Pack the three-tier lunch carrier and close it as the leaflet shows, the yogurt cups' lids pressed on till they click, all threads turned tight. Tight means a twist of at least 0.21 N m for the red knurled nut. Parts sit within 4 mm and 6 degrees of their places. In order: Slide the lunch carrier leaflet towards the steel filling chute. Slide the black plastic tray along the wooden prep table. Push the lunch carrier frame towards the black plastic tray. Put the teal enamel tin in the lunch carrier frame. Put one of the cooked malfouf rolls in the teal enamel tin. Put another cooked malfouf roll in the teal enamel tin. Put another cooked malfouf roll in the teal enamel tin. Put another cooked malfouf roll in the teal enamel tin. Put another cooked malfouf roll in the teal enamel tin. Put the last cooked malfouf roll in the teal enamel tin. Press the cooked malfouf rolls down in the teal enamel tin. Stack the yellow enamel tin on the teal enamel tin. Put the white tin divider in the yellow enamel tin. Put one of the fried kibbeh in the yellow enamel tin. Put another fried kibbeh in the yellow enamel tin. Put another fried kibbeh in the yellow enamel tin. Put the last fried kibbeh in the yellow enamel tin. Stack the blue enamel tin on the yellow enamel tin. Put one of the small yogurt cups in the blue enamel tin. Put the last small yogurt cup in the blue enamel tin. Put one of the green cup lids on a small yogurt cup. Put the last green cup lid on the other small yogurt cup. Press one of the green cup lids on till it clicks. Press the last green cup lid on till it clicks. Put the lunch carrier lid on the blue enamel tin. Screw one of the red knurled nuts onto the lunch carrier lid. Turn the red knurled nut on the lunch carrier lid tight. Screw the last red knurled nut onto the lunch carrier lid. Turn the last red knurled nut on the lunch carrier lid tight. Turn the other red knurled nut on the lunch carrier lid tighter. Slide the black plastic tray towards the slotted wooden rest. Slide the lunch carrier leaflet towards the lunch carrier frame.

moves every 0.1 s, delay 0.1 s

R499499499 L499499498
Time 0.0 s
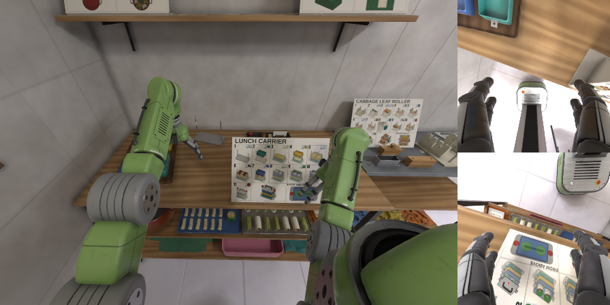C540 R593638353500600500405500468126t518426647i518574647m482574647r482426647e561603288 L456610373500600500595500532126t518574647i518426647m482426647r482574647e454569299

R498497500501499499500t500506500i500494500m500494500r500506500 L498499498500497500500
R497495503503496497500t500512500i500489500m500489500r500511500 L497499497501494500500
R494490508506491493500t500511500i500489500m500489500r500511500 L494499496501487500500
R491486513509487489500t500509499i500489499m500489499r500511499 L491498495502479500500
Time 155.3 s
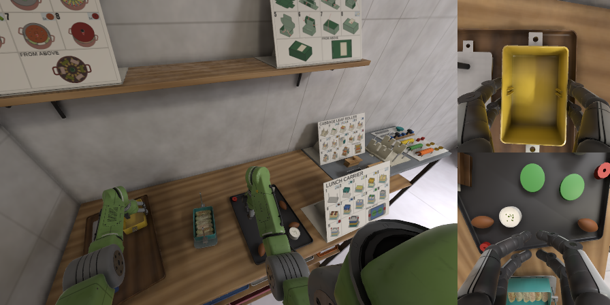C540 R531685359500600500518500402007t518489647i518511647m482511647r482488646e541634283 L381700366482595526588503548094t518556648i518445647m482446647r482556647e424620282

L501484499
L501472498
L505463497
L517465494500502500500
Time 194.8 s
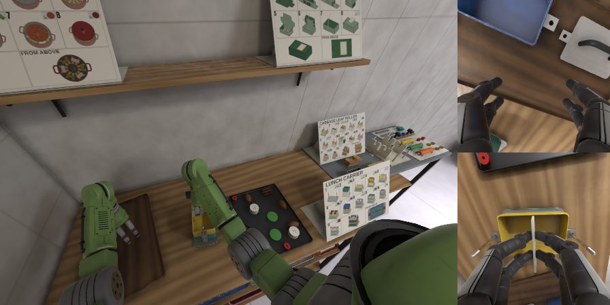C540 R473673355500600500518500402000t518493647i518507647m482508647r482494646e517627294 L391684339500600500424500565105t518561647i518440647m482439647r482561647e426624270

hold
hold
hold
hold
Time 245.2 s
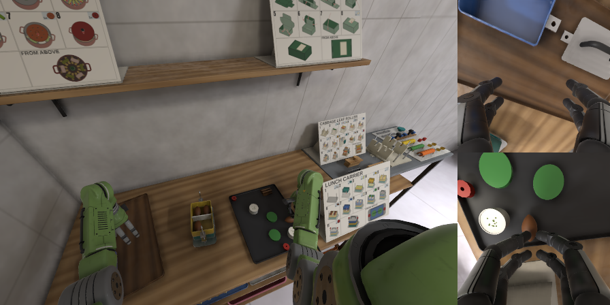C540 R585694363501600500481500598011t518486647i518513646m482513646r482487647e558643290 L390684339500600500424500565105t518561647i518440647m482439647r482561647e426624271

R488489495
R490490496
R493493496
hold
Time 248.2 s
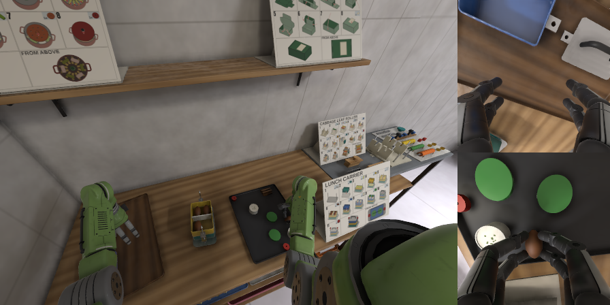C540 R580701360500600500482500598013t518485646i518515646m482518646r482483647e556645287 L390684339500600500424500565105t518561647i518440647m482439647r482561647e426624271

R500480499
R499469499r500507498
R493466498499497500500i500494498m500492498
R484472497499493500500
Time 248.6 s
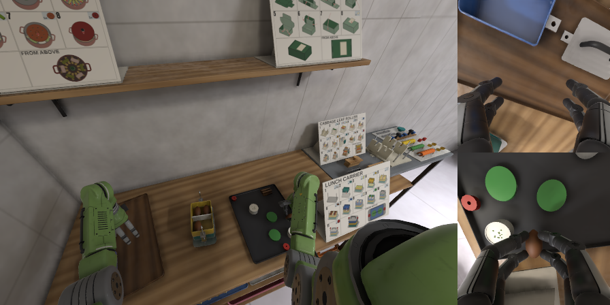C540 R580691360500600501481499598013t519486647i518515647m482518647r482483647e556644288 L390684339500600500424500565105t518561647i518440647m482439647r482561647e426624271

R472479496500488500500
R460485494500483500500
R453488492499480500500
R450489492499478500500
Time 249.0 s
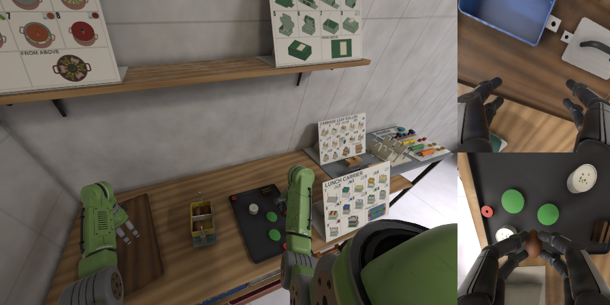C540 R569684359500600501465499594013t519486647i518515646m482518647r482483647e552644286 L390684339500600500424500565105t518561647i518440647m482439647r482561647e426624271

R448489492500478501500
R448489492500478501500
R449490491499478500500
R449490491499478500500
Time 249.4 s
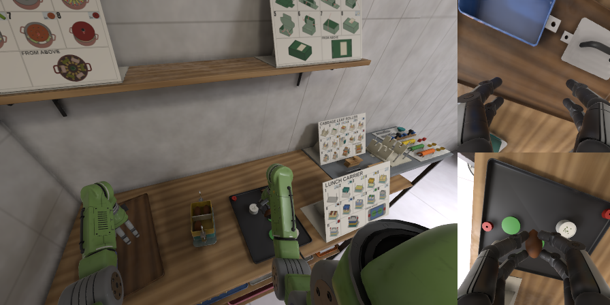C540 R544678355500600500434500575013t519486647i518515646m482518647r482483647e544643283 L390684339500600500424500565105t518561647i518440647m482439647r482561647e427624271

R449491492500478501500
R449492492500478501500
R448493492499478501500
R448494492500478501500
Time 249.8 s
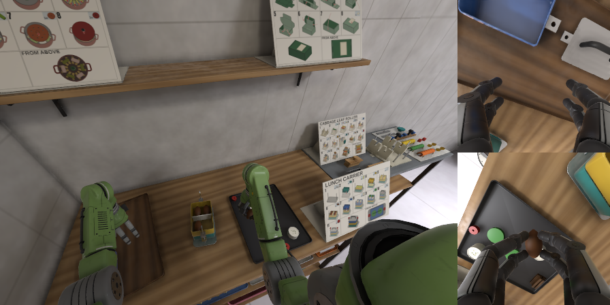C540 R524675353501600500415501552013t519486647i518515646m482518647r482483647e539641282 L390684339500600500424500565105t518561647i518440647m482439647r482561647e427624271

R449497492500478501500
R449498492500478501500
R449499491500479501500
R449499491500479501500
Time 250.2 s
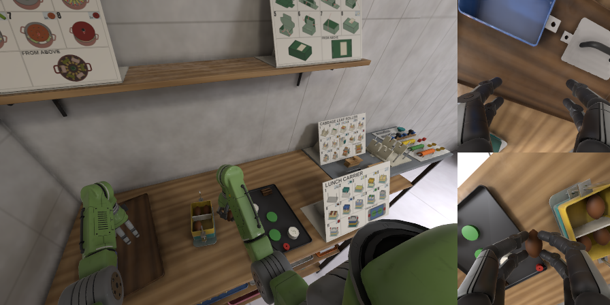C540 R502674350501600500402501521013t519486647i518515646m482518647r482483647e532639284 L390684339500600500424500565105t518561647i518440647m482439647r482561647e427624271

R453498492500480501500
R459498494500482501500
R470499495500487501500
R481499496500492501500
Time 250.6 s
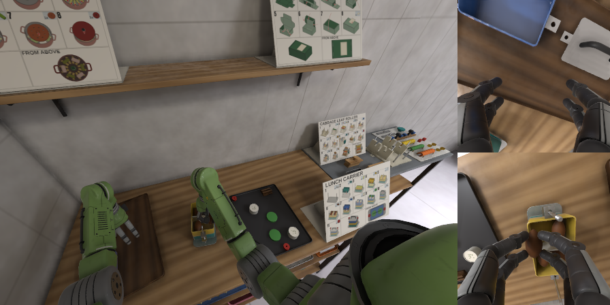C540 R481674347501600500400501491013t519486647i518515646m482518647r482483647e523637287 L391684339500600500424500565105t518561647i518440647m482439647r482561647e427624271

R491498497500495501500
R498499499
Re504483496
Re504483496
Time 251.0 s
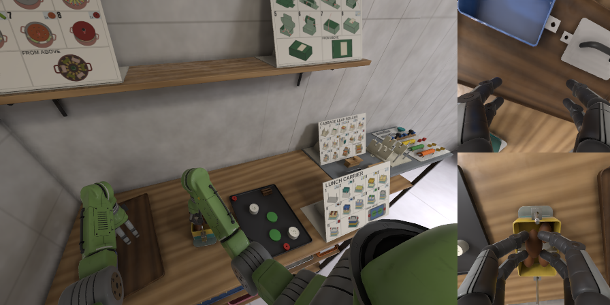C540 R475674346501600500401500483013t519486647i518515646m482518647r482483647e520636288 L391684339500600500424500565105t518561647i518440647m482439647r482561647e427624271

Re504483496
Re504483496
Re504483496
Re504483496
Re504483496
Re504483496
Re504483496
R502499499
Re504484496
R502499499
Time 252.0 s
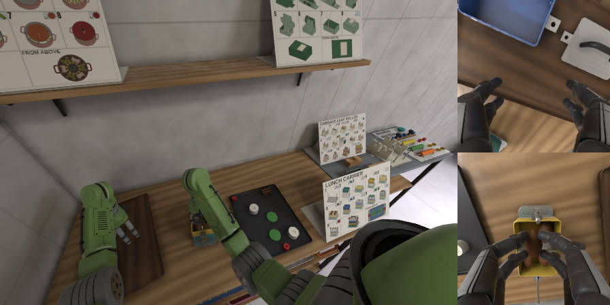C540 R475674346500600500401500483013t519486647i518515646m482517647r482483647e520636288 L391684339500600500424500565105t518561647i518440647m482439647r482561647e427624271

Re504483496
Re504483496
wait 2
R501500498501500497500
R502502498502500493500
R502506497502501488500
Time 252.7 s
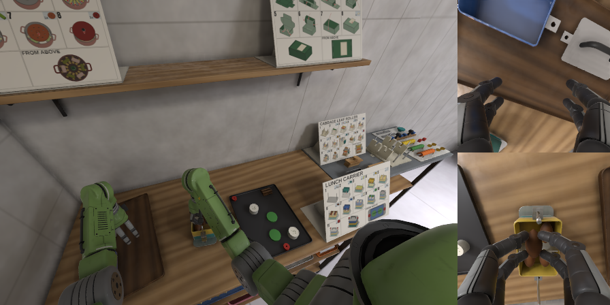C540 R475674346502600500401502483013t519486647i518515646m482517647r482483647e520636288 L391684339500600500424500565105t518561647i518440647m482439647r482561647e427624271

R501510497503501485500
R501514497503500489500t500505498
R503517498502500494500
R503516499
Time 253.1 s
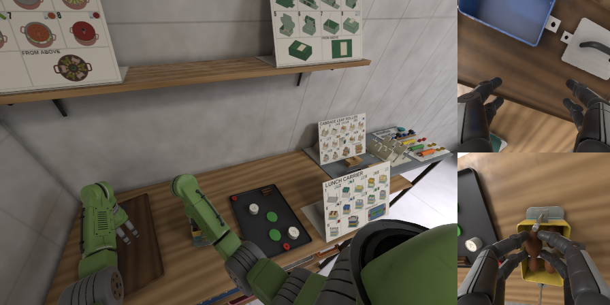C540 R477680345521598503404521484013t519486647i518515646m482518647r482483647e515635288 L391684339500600500424500565105t518561647i518440647m482439647r482561647e427624271

R502511499
R502505499
hold
hold
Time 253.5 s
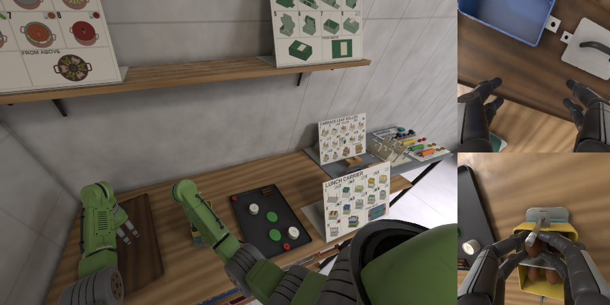C540 R477684345522598504404522485013t519486646i518515646m482518647r482483647e515636287 L391684339500600500424500565105t518561647i518440647m482439647r482561647e427624271

hold
Rt500502499i500497499m500496499r500504499
Rt500499500i500499500m500499500r500501500
Ri500501500m500501500r500499500
Rt500499500i500502500m500502500r500498500
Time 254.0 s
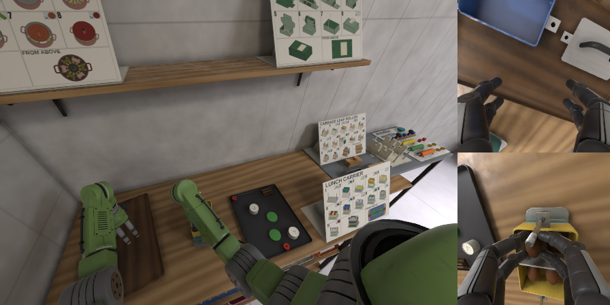C540 R477684345522598504404522485014t519485647i518515647m482518647r482482647e516636287 L391684339500600500424500565105t518561647i518440647m482439647r482561647e427624271

Rt500498500i500503500m500502500r500498500
Rt500497500i500503500m500503500r500497500
Rt500495500i500504500
Rm500501500
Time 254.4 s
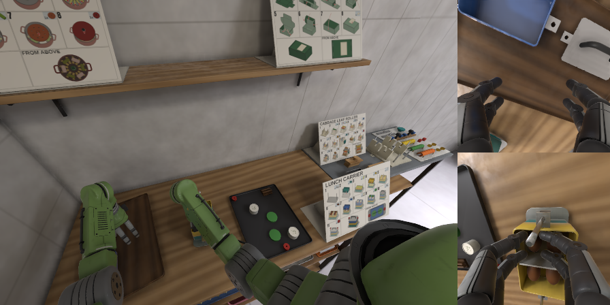C540 R477684345522598504404522485020t519482647i518518647m482521647r482480647e516636287 L391684339500600500424500565105t518561647i518440647m482439647r482561647e427624271

hold
Rm500499499r500500499
Ri500501500
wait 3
R501497499
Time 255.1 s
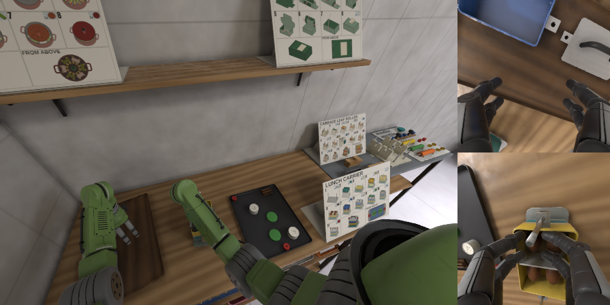C540 R477684345522598504404522485026t519479647i518521647m482520646r482479646e516636287 L391684339500600500424500565105t518561647i518440647m482439647r482561647e427624271

R501492499
R501483499
R501472499
R501469502
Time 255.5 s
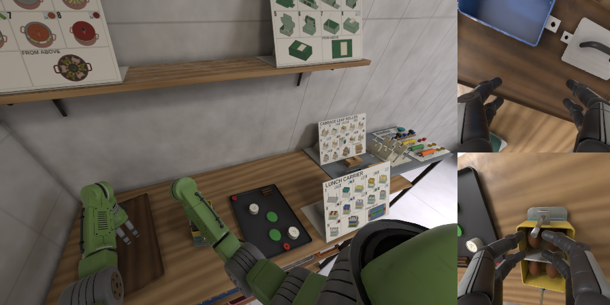C540 R477679345521598504404522485026t519479647i518521647m482521646r482479646e515635287 L391684339500600500424500565105t518561647i518440647m482439647r482561647e427624271

R499473508499500502500
R496483518498500506500
R492494529498500509500
R490501534498500510500
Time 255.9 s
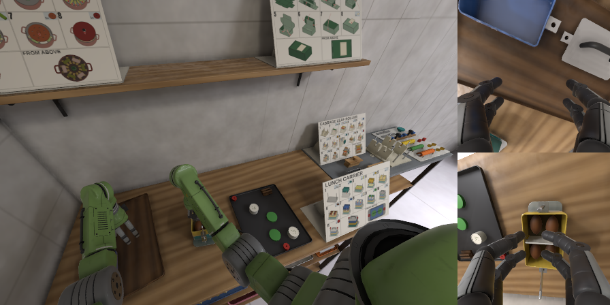C540 R475670351516599503403516484026t519479647i518521647m482521646r482479646e514629292 L391684340500600500424500565105t518561647i518440647m482439647r482561647e427624271

R490503533499500511500
R493503527499500510500
R496501517500500507500
R499500508501500504500
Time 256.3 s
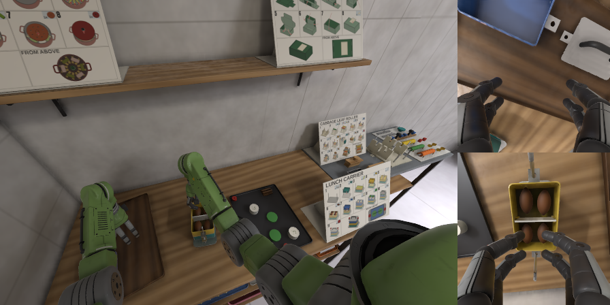C540 R471671364502600499401502484026t519479647i518521647m482521646r482479646e513627301 L391684339500600500424500565105t518561647i518440647m482439647r482561647e427624270

hold
hold
hold
hold
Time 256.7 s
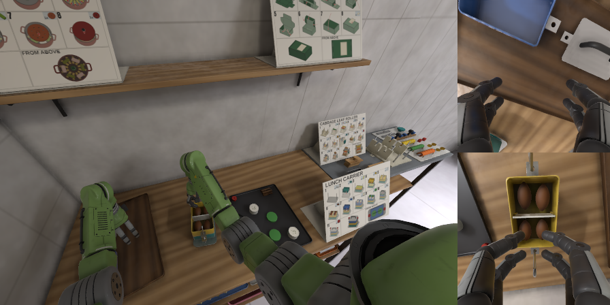C540 R470671366500600500401500484026t519479647i518521647m482521646r482479646e513627303 L391684339500600500424500565105t518561647i518440647m482439647r482561647e427624271

R502501494500501499500t500503500i500497500m500498500r500502500
R505503487501501497500t500505500i500495500m500496500r500508500
R509506475501500494500t500505500i500495500r500510500
R512508466501500491500t500505500i500495500m500496500r500504500
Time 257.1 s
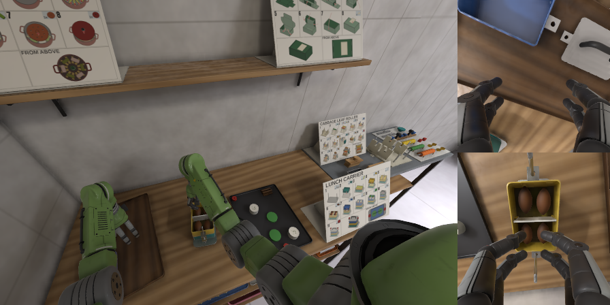C540 R471673362503600501401503485020t519482647i518518647m482518646r482482646e513629301 L391684339500600500424500565105t518561647i518440647m482439647r482561647e427624270

R512509463502500489500t500505500i500495500m500496500r500504500
R512510465502501489500i500495500m500496500
R509513475501501492500m500496500
R505515487500500496500t500504498i500494497m500495498r500505498
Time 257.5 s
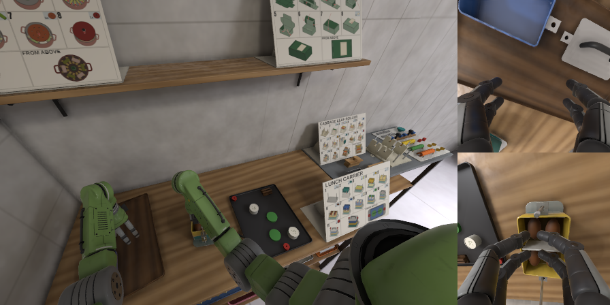C540 R476677348518598504403518486009t519488647i518513647m482514646r482488646e515634290 L391684340500600500424500565105t518561647i518440647m482439647r482561647e427624271

R502518495t500501500i500499500m500499500r500501500
R501518499m500499500
R502512500m500500501
R502505501500499500500
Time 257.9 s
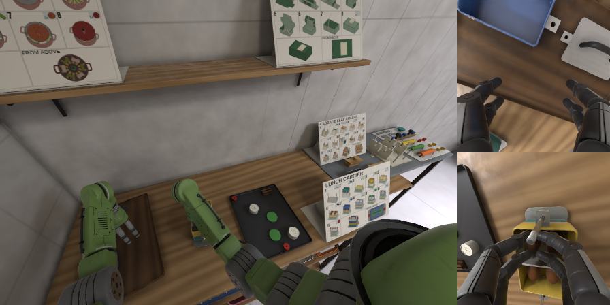C540 R477685346520598503403520485006t519489646i518511646m482512646r482489646e516637287 L391684339500600500424500565105t518561647i518440647m482439647r482561647e427624271

R503501501500498500500
R503497501500498500500
R503490501
R502483501
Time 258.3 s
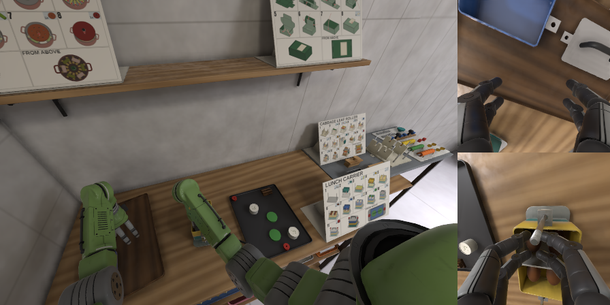C540 R477684347520598504404520483006t519489647i518511647m482511646r482489646e516638288 L391684339500600500424500565105t518561647i518440647m482439647r482561647e427624271

R500480502499500501500
R498481506499500502500
R495485516499500505500
R491488527499501508500
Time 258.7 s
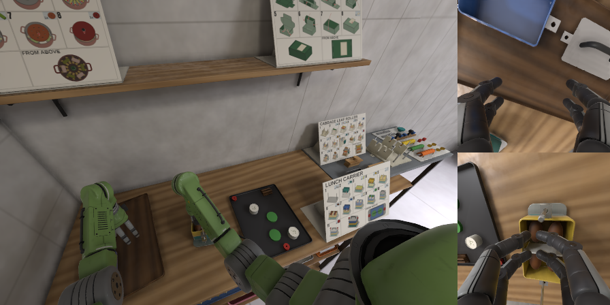C540 R477677349518598503403518483006t519489647i518511647m482511646r482489646e515635290 L391684339500600500424500565105t518561647i518440647m482439647r482561647e427624271

R489489533498501511500
R488489533498501511500
R491491526499501509500
R495493515500501506500
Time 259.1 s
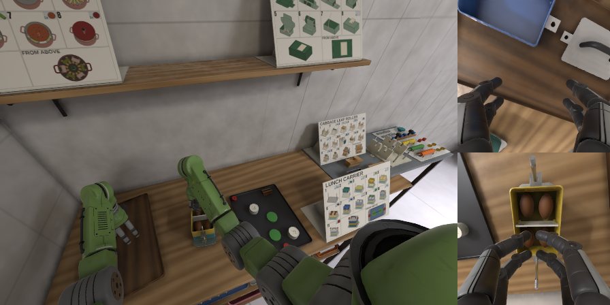C540 R471673363504600500401504484006t519489647i518511647m482511646r482489646e513629300 L391684339500600500424500565105t518561647i518440647m482439647r482561647e427624270

R499496506
hold
hold
hold
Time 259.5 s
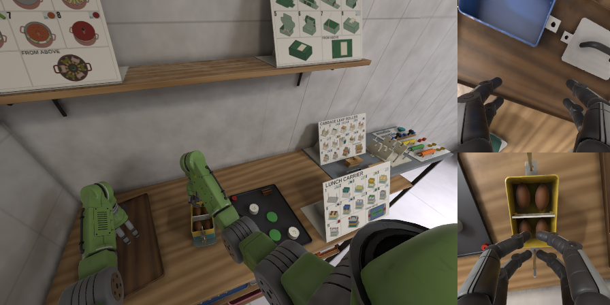C540 R470672366500600500401500485006t519489647i518511647m482511646r482489646e513627303 L391684339500600500424500565105t518561647i518440647m482439647r482561647e427624270

hold
R503501494500499499500
R505502487501499497500
R509505476501499494500
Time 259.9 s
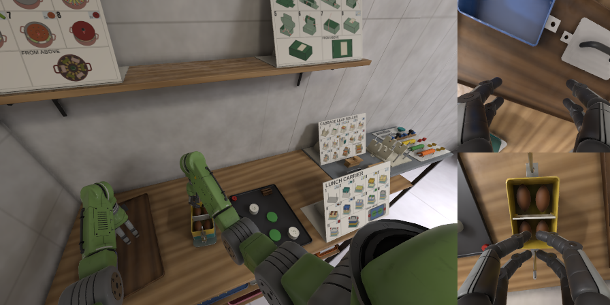C540 R471672363502600500401502484006t519489647i518511647m482511646r482489646e513629301 L391684339500600500424500565105t518561647i518440647m482439647r482561647e427624270

R512507467502498491500
R514509463502498489500
R513510465501498489500
R509513476500498492500
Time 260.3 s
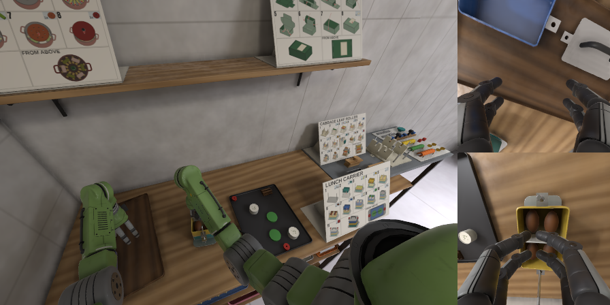C540 R476675351514599503403515482006t519489647i518511647m482511646r482489646e515633293 L391684339500600500424500565105t518561647i518440647m482439647r482561647e427624271

R505515487500499495500
R503517494
R502518498
R501513500500501500500
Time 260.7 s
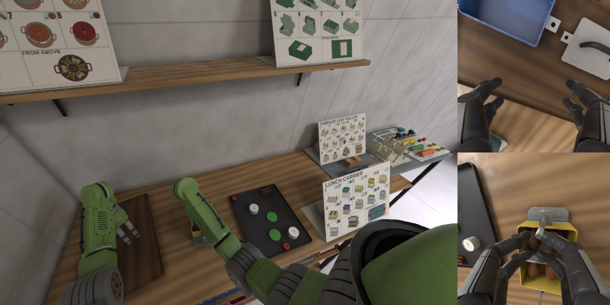C540 R477683346520598504404521480006t519489647i518511647m482511646r482489646e516637288 L391684340500600500424500565105t518561647i518440647m482439647r482561647e427624271

R501506500500502501500
R501501500501504501500
R501497501501504500500
R501489501501503500500
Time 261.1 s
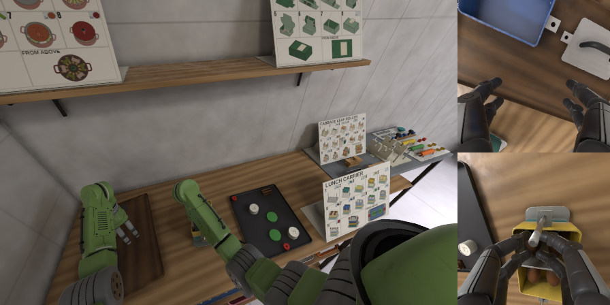C540 R477685346520598503403520485006t519489647i518511647m482511646r482489646e516638288 L391684339500600500424500565105t518561647i518440647m482439647r482561647e427624271

R501482501
R500480502500500501500
R499482506499500502500
R495485516499499505500e496484515 Le499500502
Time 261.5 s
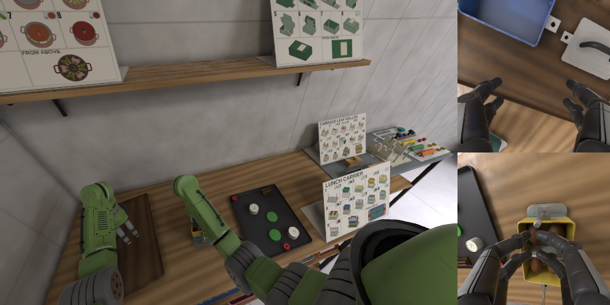C540 R477678348519598503403519486006t519489647i518511647m482511646r482489646e515636289 L391684339500600500424500565105t518561647i518440647m482439647r482561647e427624271

R491488527498499509500
R489489533498499511500
R490490533499499511500
R492491526499500509500
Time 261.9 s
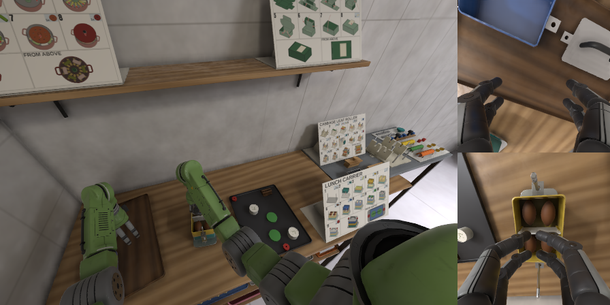C540 R472675359507600501401507484006t519489647i518511647m482511646r482489646e513631297 L391685339500600500424500565105t518561647i518440647m482439647r482561647e427625271

R496494515500500506500
R499496506
hold
hold
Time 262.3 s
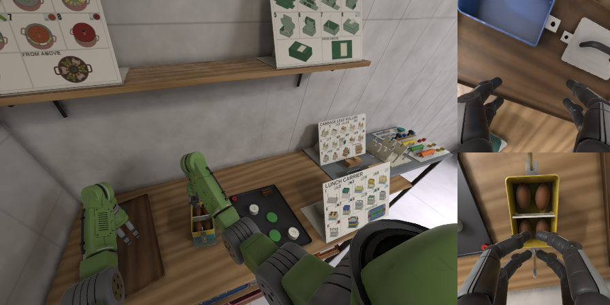C540 R470673366500600500401500484006t519489647i518511647m482511646r482489646e513627303 L391685339500600500424500565105t518561647i518440647m482439647r482561647e427625270

hold
hold
R507499500t500497500i500503500m500503500r500497500 L500500496500497500500t500503500i500497499m500497500r500503500
R515499500t500491500i500508500m500508500r500492500 L498500491500492500500t500504500i500495499m500496500r500504500
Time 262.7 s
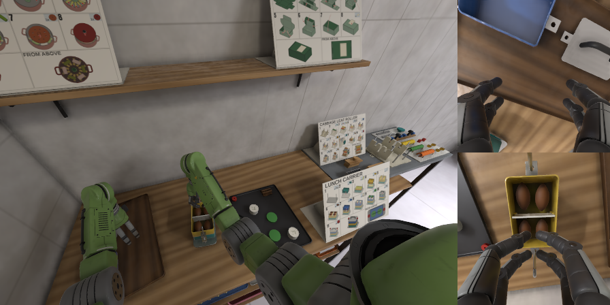C540 R470673366500600500401500484006t519489647i518511647m482511646r482489646e513627303 L391685339500600500424500564105t518561647i518440647m482439647r482561647e427625271

R527499501t500486500i500514500m500514500r500486500 L495500483500485500500
R538499502t500483500i500517500m500517500r500483500 L492501476500479500500i500497500r500502500
R547499503t500485500i500516500m500516500r500484500 L490502470500473500500
R552500504499500500500m500511500r500489500 L488502467500470500500
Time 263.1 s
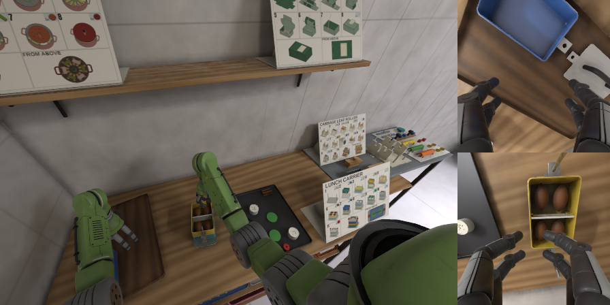C540 R483673366500600501401500484037t519473647i518526647m482526646r482474646e519630301 L387686331500600500410500543114t518565647i518435646m482435647r482565647e427628266

R553500504 L487503467500469500500
R553500504 L487504467499469500500
R552500505 L487503467499469500500
R552500505 L487503467499470500500
